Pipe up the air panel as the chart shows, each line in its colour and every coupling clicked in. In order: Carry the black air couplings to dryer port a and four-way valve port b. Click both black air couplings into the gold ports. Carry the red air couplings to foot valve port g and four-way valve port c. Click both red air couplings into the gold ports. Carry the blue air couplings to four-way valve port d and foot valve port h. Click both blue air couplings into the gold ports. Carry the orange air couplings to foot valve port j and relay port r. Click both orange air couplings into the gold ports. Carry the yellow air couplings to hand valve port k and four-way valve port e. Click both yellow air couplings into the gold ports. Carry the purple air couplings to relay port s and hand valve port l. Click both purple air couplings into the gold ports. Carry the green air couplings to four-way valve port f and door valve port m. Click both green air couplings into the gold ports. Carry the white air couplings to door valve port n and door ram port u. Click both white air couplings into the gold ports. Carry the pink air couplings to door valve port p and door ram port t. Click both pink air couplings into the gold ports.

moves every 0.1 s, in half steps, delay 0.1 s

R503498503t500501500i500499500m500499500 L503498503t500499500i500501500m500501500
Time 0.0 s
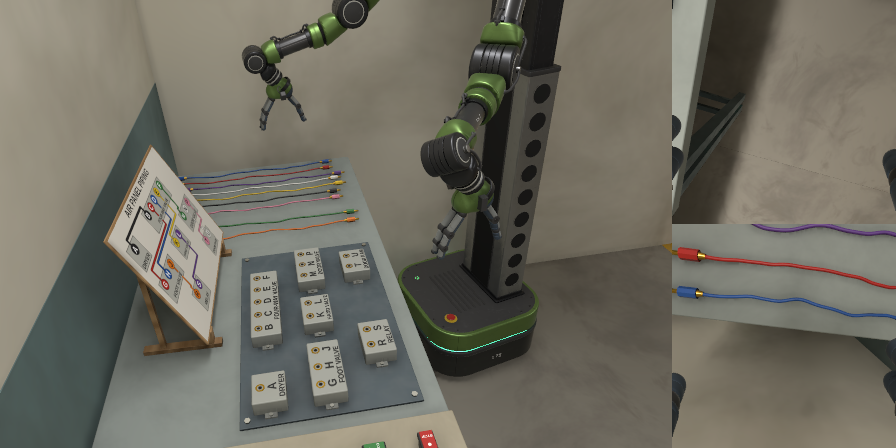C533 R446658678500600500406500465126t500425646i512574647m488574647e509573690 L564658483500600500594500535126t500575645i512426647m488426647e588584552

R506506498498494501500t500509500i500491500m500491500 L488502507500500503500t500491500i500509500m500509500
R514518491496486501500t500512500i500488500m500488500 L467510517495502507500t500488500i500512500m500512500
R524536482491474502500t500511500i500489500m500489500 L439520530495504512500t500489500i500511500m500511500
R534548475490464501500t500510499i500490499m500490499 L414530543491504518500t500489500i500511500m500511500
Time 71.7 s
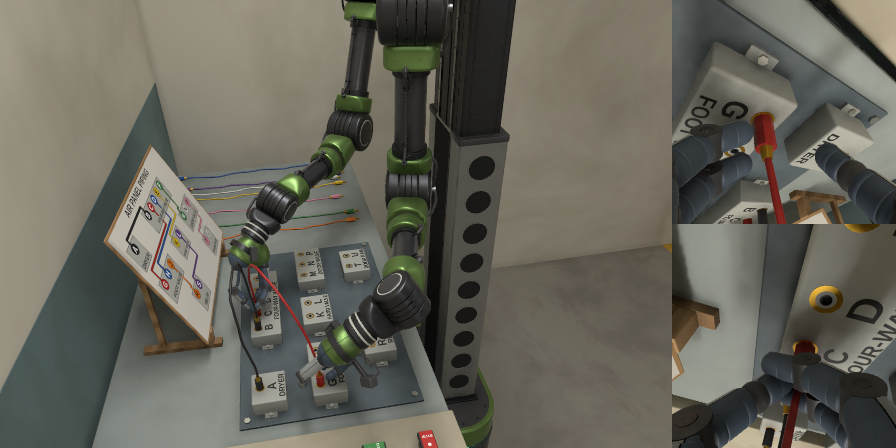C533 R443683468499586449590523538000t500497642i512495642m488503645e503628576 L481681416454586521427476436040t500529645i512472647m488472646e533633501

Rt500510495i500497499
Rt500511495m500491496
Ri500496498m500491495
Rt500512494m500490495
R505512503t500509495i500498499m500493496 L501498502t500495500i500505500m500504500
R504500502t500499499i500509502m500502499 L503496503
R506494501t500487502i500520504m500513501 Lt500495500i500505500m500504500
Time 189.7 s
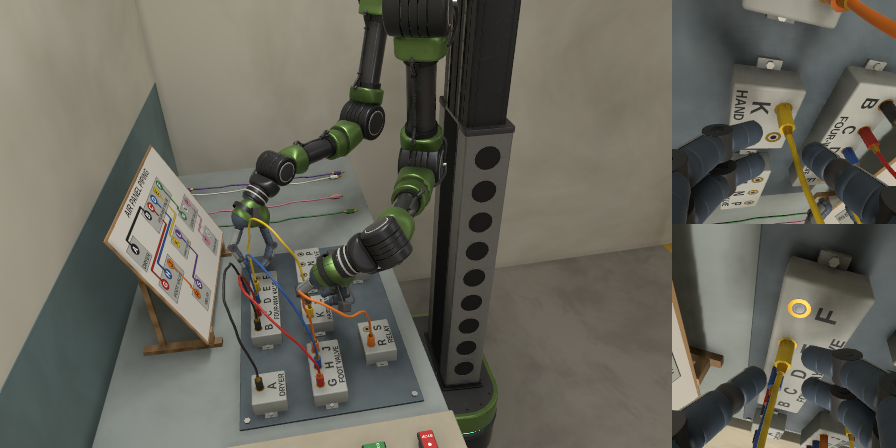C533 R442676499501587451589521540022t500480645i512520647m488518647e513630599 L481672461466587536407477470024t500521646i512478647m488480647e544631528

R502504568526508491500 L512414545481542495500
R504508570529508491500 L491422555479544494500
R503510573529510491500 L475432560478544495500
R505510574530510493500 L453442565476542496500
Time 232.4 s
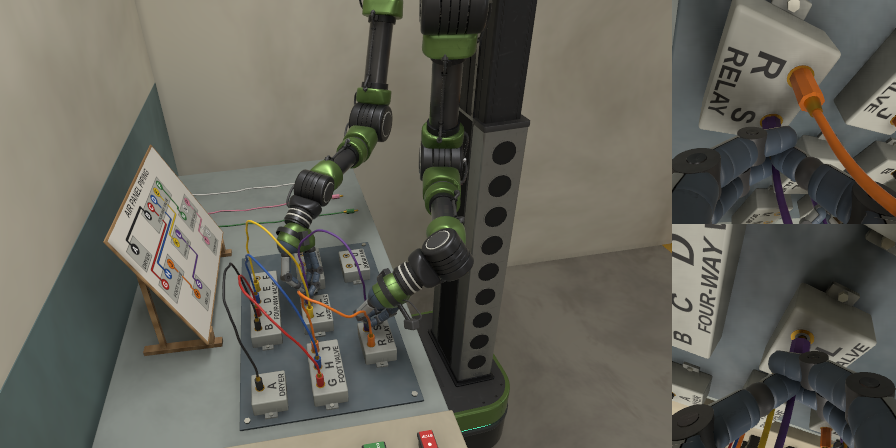C533 R472680476510586450580523556000t500501639i512499643m488510648e518629591 L506681451459587529417478449000t500501642i512499644m488488648e555630529

R503536503
R504536502
hold
R504534505t500518490i500485491m500471484
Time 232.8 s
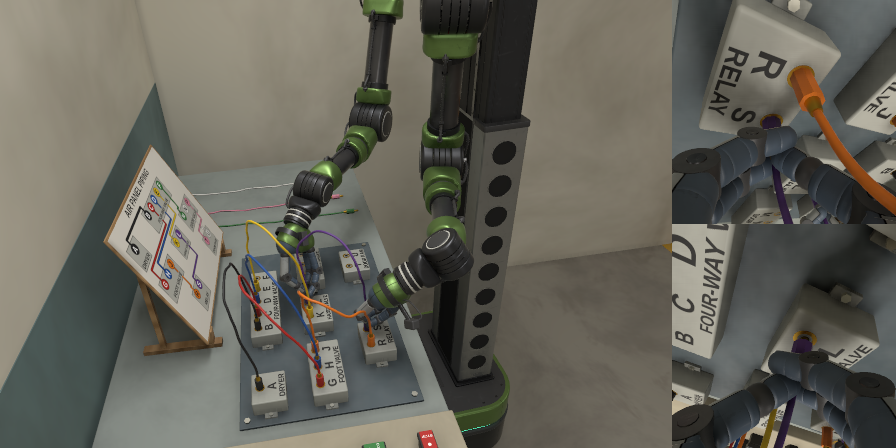C533 R471680476511586449580523556000t500502639i512499643m488510648e518629590 L506681451459587529417477449000t500501642i512499644m488488648e555630529

Rt500514493i500487493m500473487
Rt500511496i500490495m500476489
Rt500508498i500493497m500479491
Rt500504500i500496499m500483493
Rt500501502i500499500m500486495
Rt500497504i500501501m500489496
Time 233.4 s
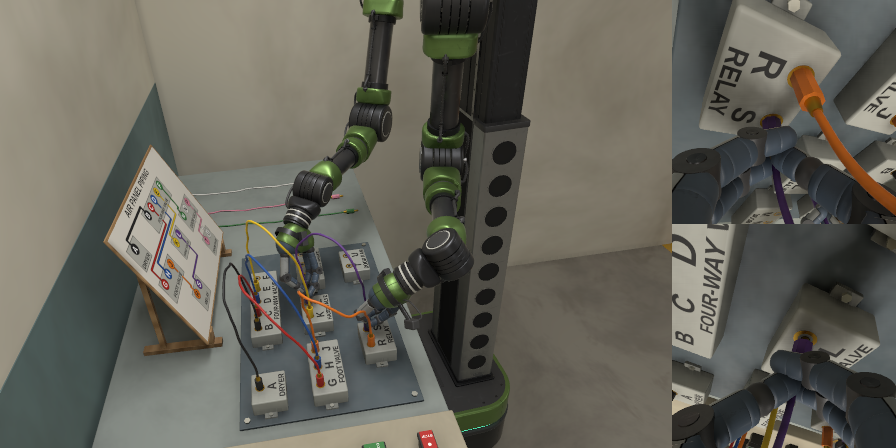C533 R471680476511585449580523556000t500502639i512500644m488510648e518629590 L506681451459587529417477449000t500501642i512499644m488488648e555631529

R505526506t500496504i500502501m500491497
R508512509
R509504508
R508500504
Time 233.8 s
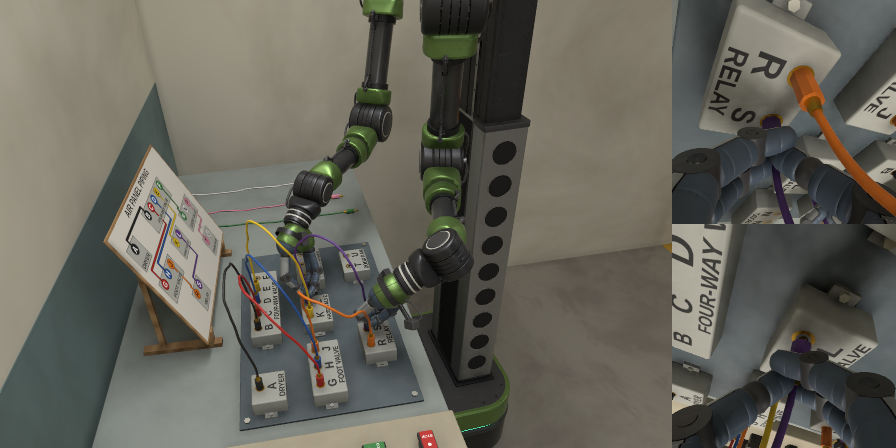C533 R472681476511586450580523556000t500498642i512500644m488510648e518629591 L506681451459586529417478449000t500500642i512499644m488488648e555631529

R509500498t500502500i500502500m500489496
R507502496
R506506498t500503500i500500499m500487495
R503510500t500504499
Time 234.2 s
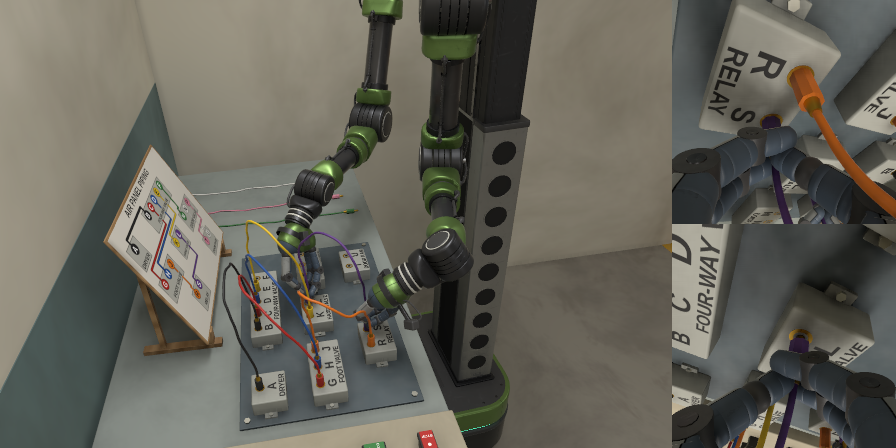C533 R472680476510587451580522556000t500498642i512500644m488511648e518629591 L506681451459587529417478449000t500500642i512499644m488488648e555631529

R501516502i500499499m500486494
R500522503t500505498i500498499m500485494
R501528504t500506498i500497499
R499532506t500506497m500484493
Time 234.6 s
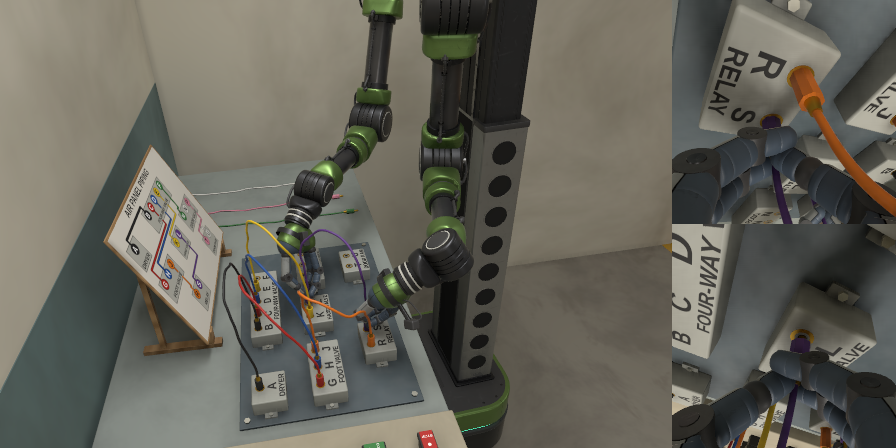C533 R472680476511586450580522556000t500498642i512500644m488511648e518629590 L506681451459587529417478449000t500500642i512499644m488488648e555630529

R499534506t500507497i500496498m500483493
R501536504
Rt500509496i500497498m500483493
R499530508
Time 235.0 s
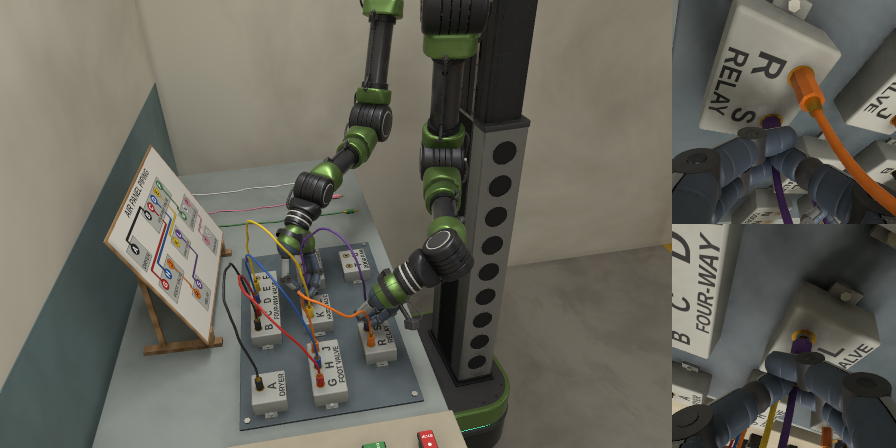C533 R472681475511585449580523556000t500498642i512497642m488508646e518629590 L506681451459586529417478449000t500500642i512499644m488488648e555630529

Rt500511495i500497499m500484494
R502528512
Rt500512494i500496498m500484494
hold
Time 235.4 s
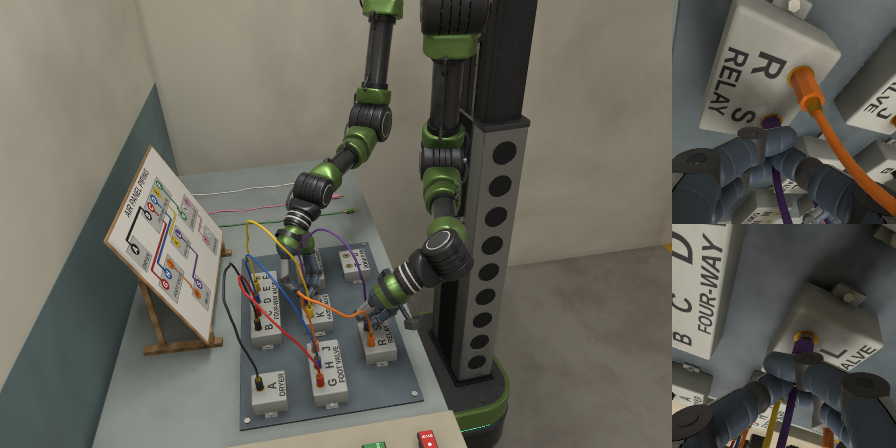C533 R472681475511585449580523556000t500498642i512496642m488507646e517629590 L506681451459586529417478449000t500500642i512499644m488488648e555631529

Rt500514493i500496497m500483493
hold
Rt500515492i500495497m500481492
R503526510
R502514506t500508496i500501500m500488495
R503500503t500495501i500512503m500501499
R504498502t500485503i500520504m500509500
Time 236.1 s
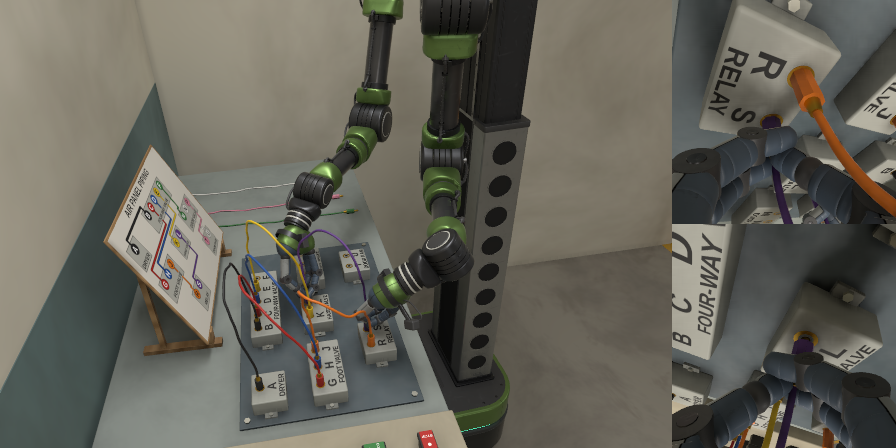C533 R472681475511586450580523556000t500498642i512496642m488507646e518629590 L506681451459586529417478449000t500500641i512499644m488488648e555631529

Rt500483504i500520505m500511501
R503498503t500484504m500511501
R504500505t500493502i500517506m500508501
R507498515i500517505
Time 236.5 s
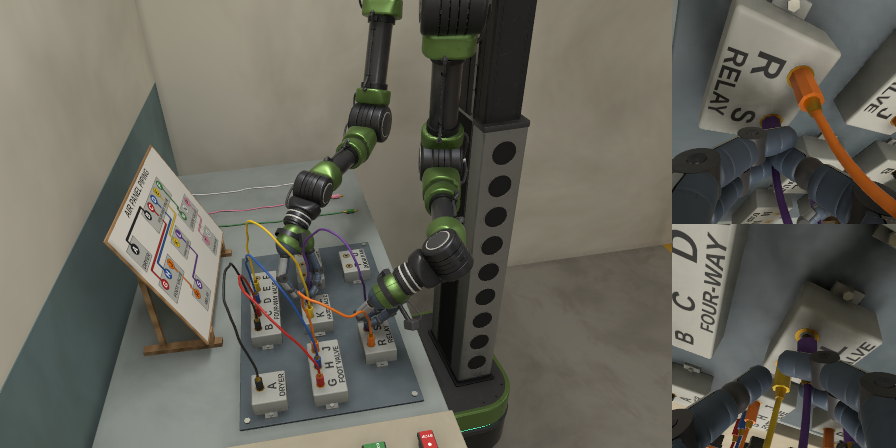C533 R471680475510586451580522556012t500482645i512505642m488517647e517629590 L506681451459586529417478449000t500500641i512500643m488488648e555631529

R511496525i500519506m500503500
R512496527i500520506
Ri500522506m500501500
R508498509i500511503m500498500
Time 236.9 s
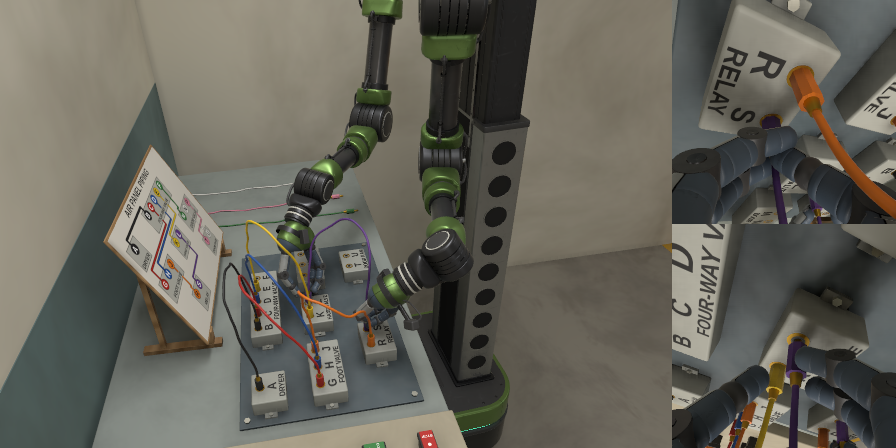C533 R472680478510587451580522556022t500482646i512520648m488521647e518629592 L506681451459586529417478449000t500500641i512500643m488488648e555631529

Ri500496499m500496500
Ri500491498
hold
Ri500495499
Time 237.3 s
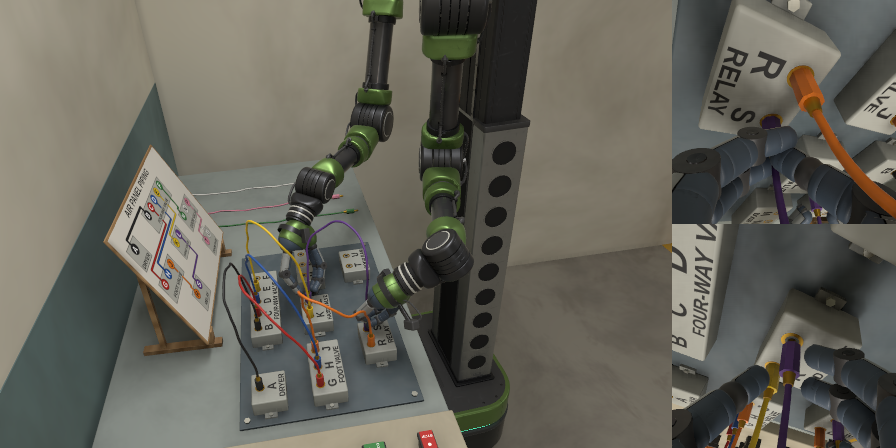C533 R473680478511587451580522556020t500482646i512520648m488518647e519630593 L506681451459586529417478449000t500500641i512500643m488488648e555631529

hold
hold
hold
Rt500506500i500494500m500495500
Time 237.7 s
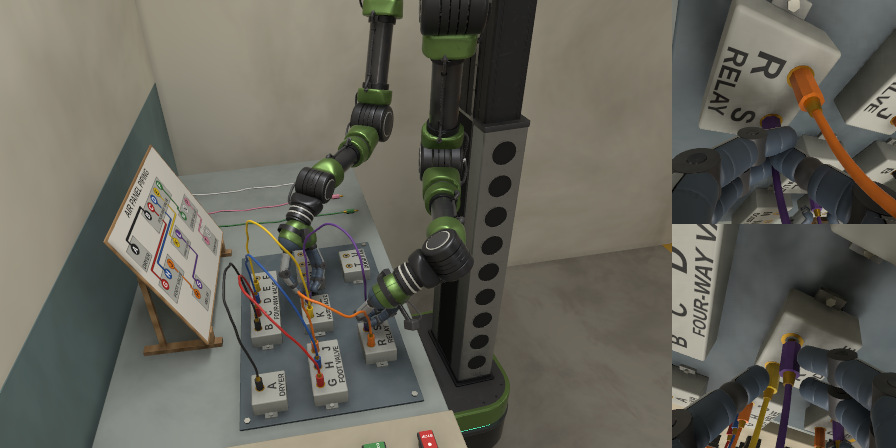C533 R473680478511587451580522556018t500482646i512517647m488517647e519630593 L506681451459586529417478449000t500500641i512500643m488488648e555631529

R503500500
Rt500506500i500494500m500494500
Rt500506500i500494500m500494500
R501498502t500506500i500494500m500494500
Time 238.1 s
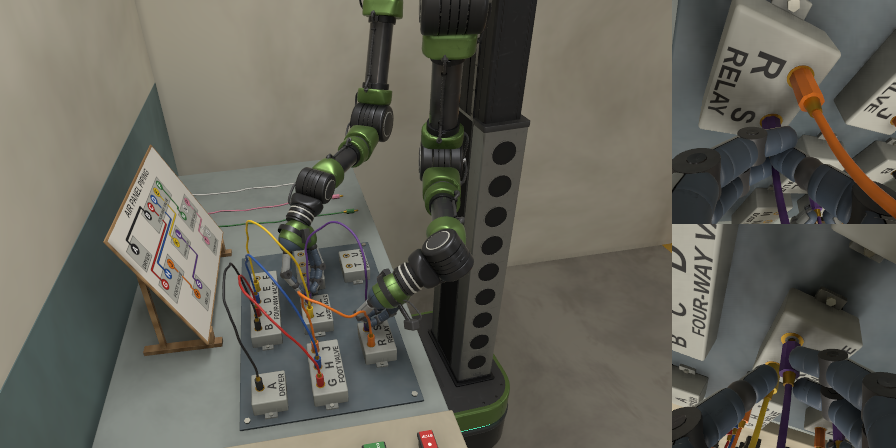C533 R473680478511587451580522556008t500487646i512512647m488513647e519629593 L506681451459586529417478449000t500500641i512500643m488488648e555631529

Rt500506500i500497500m500494500
R496502501t500502499i500498499m500498499
R493508501t500515493i500487495m500488495
R489512499t500524486i500479490m500481490
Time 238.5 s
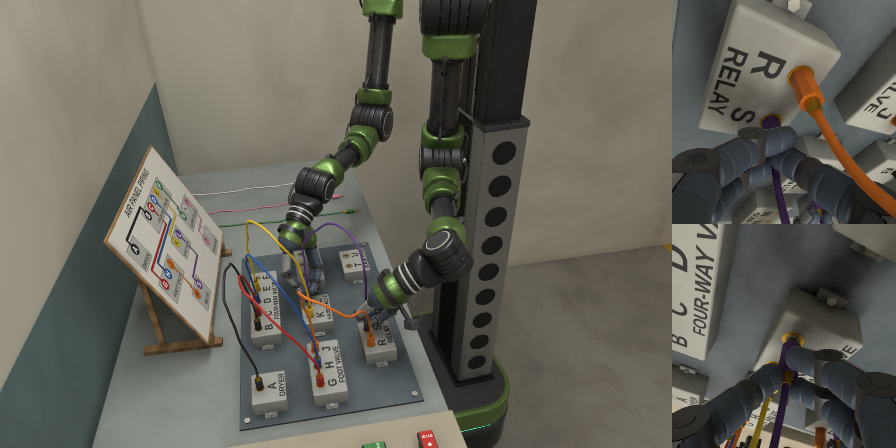C533 R472680478511587451580522556001t500491646i512510648m488509647e519629593 L506681451459586529417478449000t500500641i512500643m488488648e555631529

R490518501t500527484i500477489m500479489
R490522501t500528482i500474487m500476488
R490528501t500529480i500472485m500473485
R493534504t500525482m500470484
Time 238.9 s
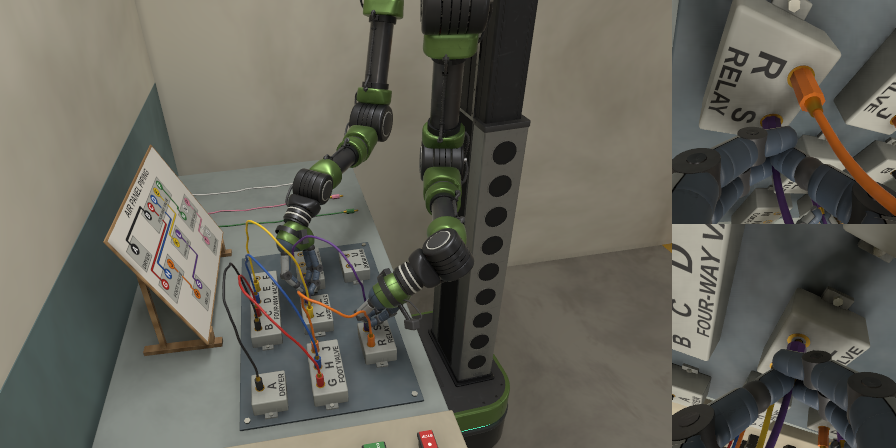C533 R472680477512586450580522556000t500498642i512501644m488512648e518629591 L506681451459586529417478449000t500500641i512500643m488488648e555630529

R494538508t500524484
R494542508
R495544507
R495546507
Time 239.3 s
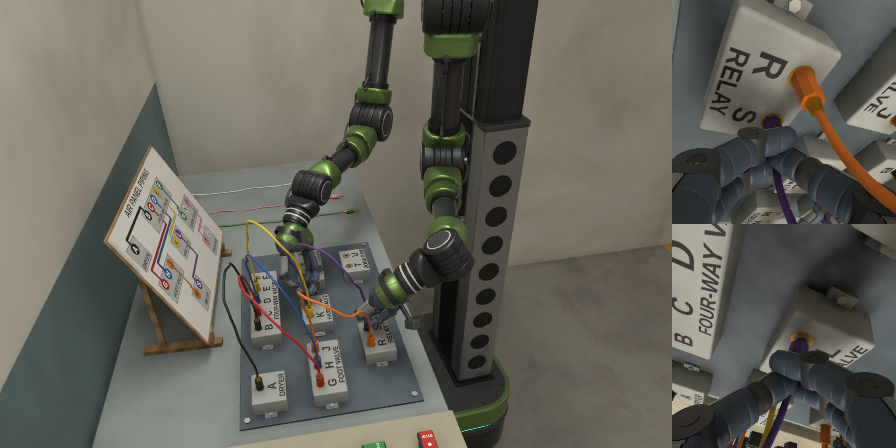C533 R471680477512585449580522556000t500500641i512500644m488512648e518629591 L507681451459586529417477449000t500500641i512500643m488489648e555630529

R495546504
R492544506
R491544508
R493544511
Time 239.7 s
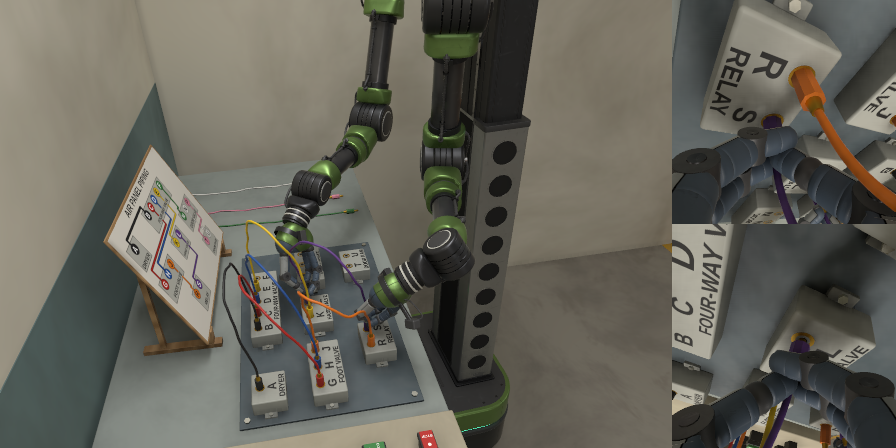C533 R471680477512585448580522556000t500500641i512500644m488512647e517629591 L507681451459586528417477449000t500500641i512500643m488489648e555630529

R496544514
R497544513
R501544510
R498544510
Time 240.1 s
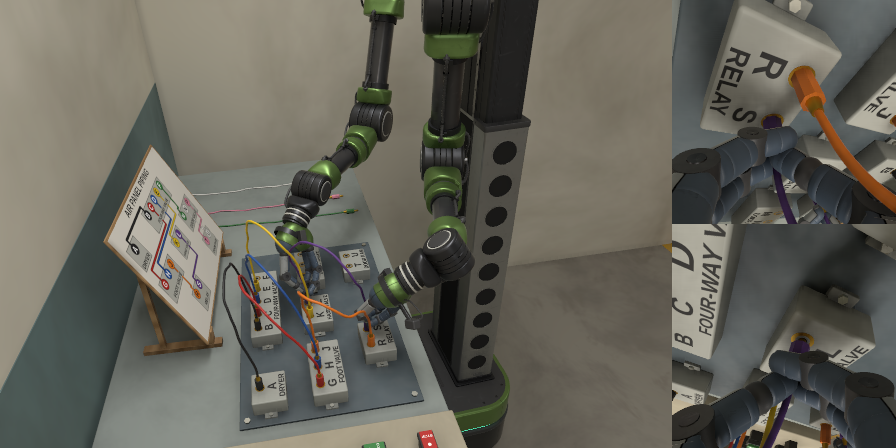C533 R471680477512585448580522556000t500500641i512499643m488512647e517629591 L507681451459586529417477449000t500500641i512500643m488489648e555631529

R496542508
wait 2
R503526510
R512512514
R512510514
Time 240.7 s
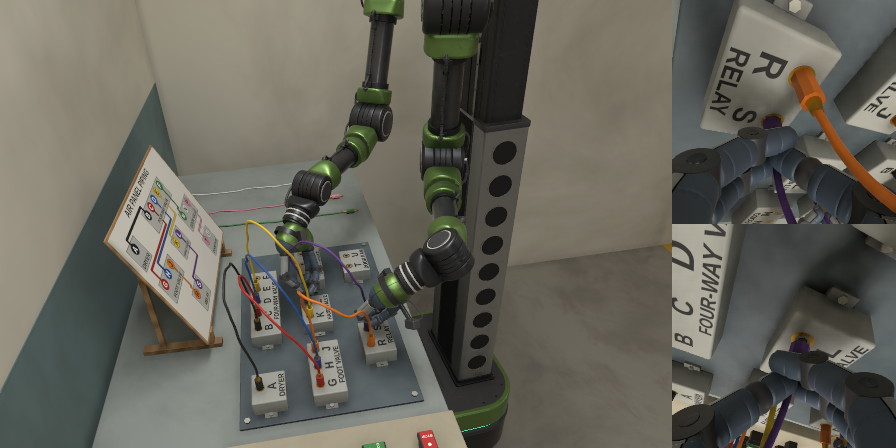C533 R471680477512585449580522556000t500500641i512499643m488512648e518629591 L507681451459586529417477449000t500500641i512500643m488489648e555631529

hold
hold
hold
hold
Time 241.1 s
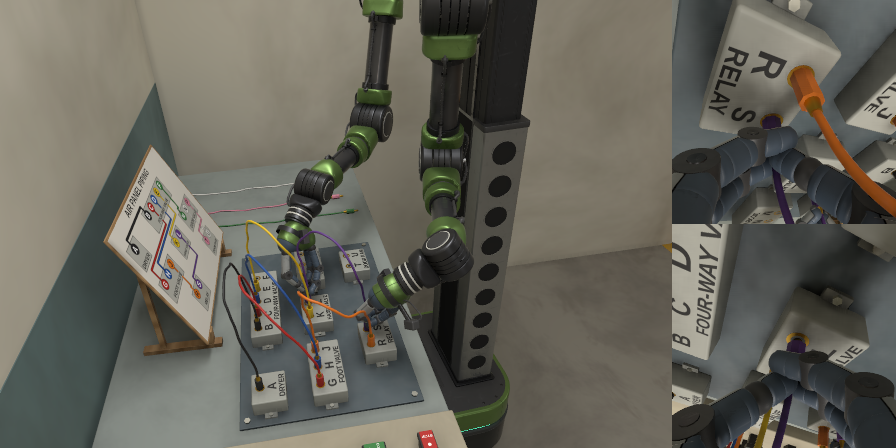C533 R472680477511586450580523556000t500500641i512499643m488511648e519629592 L506681451459586529417478449000t500499641i512500643m488489648e555631529

hold
hold
hold
hold
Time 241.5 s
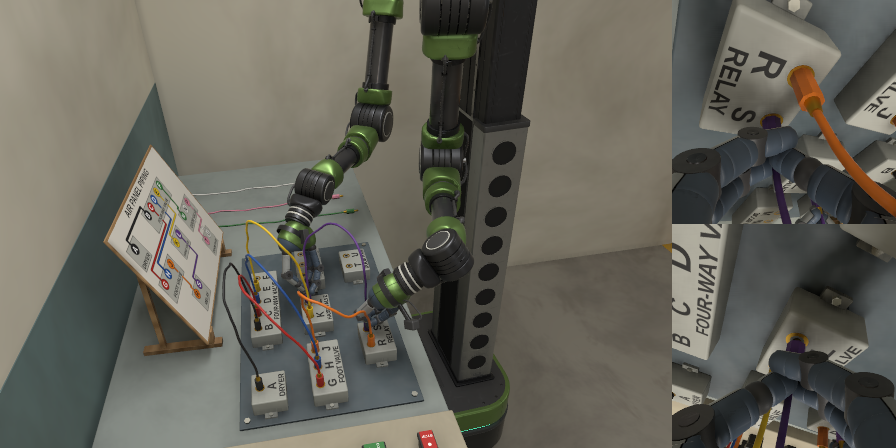C533 R472680477510586450580523556000t500500641i512499643m488511648e519629592 L506681451459586529417478449000t500499641i512500643m488489648e555631529

hold
hold
hold
hold
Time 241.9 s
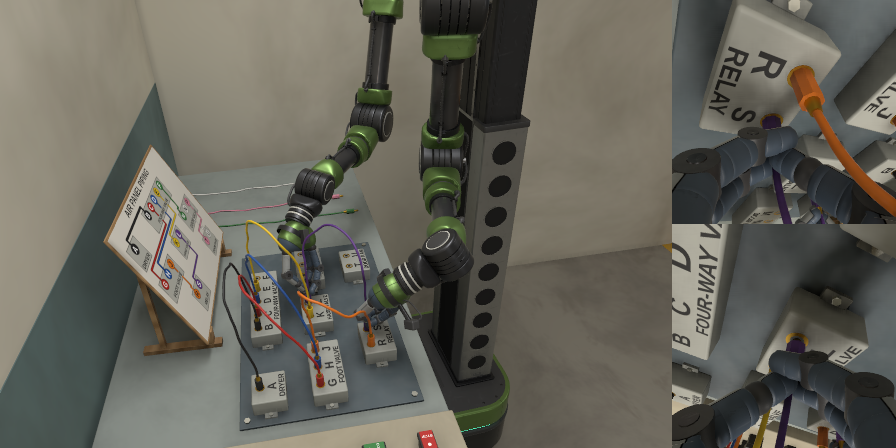C533 R472680477510586450580523556000t500500641i512499643m488511648e519629592 L506681451459586529417478449000t500499641i512500643m488489648e555631529

hold
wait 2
R504504505t500521486i500484490m500471484 L503498503t500480487i500515491m500528485
R503498503t500509494i500495496m500482490 Lt500495496i500501498m500514492
Rt500492502i500510501m500497496 L502496506t500518503i500482502m500494497
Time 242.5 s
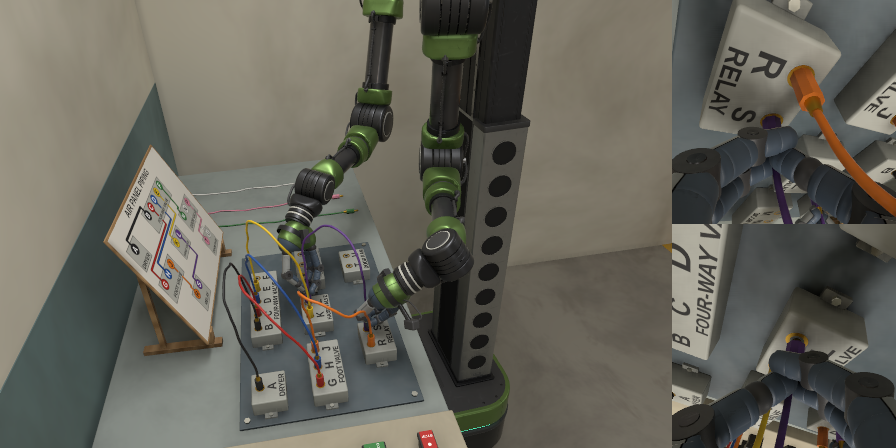C533 R472680477510586450580523556000t500500641i512500644m488511648e519629592 L506681451459586529417478449000t500500641i512500643m488489648e555631529

R503496503t500483505i500517503m500505499 Lt500529504i500473503m500484498
Rt500481505m500507499 L502494506t500531505m500481499
Rt500482504m500508500 Lt500520503m500485501
R503498503t500494501m500504500 L503496503t500507501m500494501
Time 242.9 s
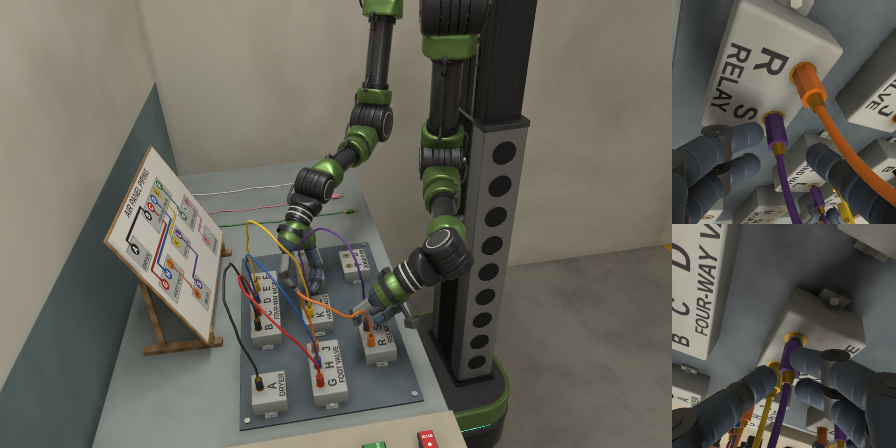C533 R472680478511587451580522556009t500487645i512512646m488514647e519629592 L506681452459586529417478449028t500523645i512478646m488478646e555630530

R504500505t500499500m500501500 L503496503t500501500m500499500
Rt500503500m500499500 Lt500498500
hold
Lt500499500
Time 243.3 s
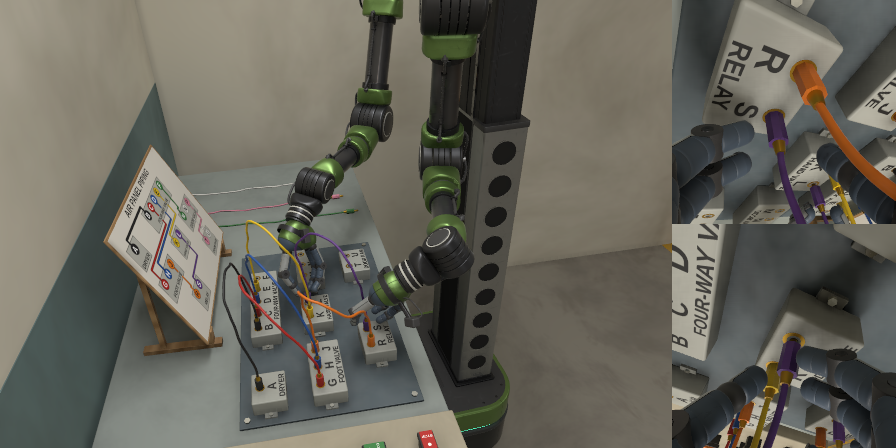C533 R472680478511587451580522556020t500480646i512517647m488518646e519629592 L507680452459587529417478449041t500530646i512472646m488472647e555630530

hold
hold
hold
hold
